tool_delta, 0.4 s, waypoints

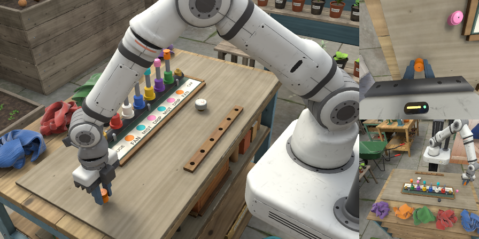R -223 709 620, 0 100 0, 53 0 85, 23. Base. Camera 752, -2 61 80, 100 4 0

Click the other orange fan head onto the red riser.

R524539404500500500477 B500500500
